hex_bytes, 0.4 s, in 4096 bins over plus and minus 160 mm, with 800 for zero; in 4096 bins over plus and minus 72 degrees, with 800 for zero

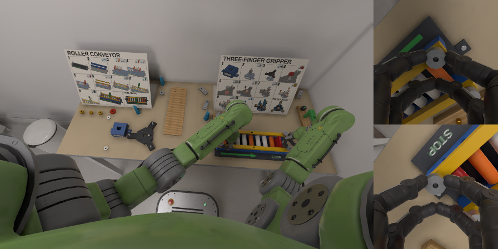R 493 720 268, -1 100 -1, -67 0 74, 15, tips 20 -15 145, 18 16 146, -18 5 142, -18 -5 141. L 175 720 293, 0 100 0, -70 0 72, 17, tips 18 16 145, 18 -17 146, -18 -5 142, -18 5 142. Base. Camera 797, 0 88 47, 100 0 0

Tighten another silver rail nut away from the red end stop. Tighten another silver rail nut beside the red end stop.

84E7538037FD800DB1FF780080080080080080080080080080080080084F7548037FF7FFDB2FC1800800800800800800800800800800800800800800800
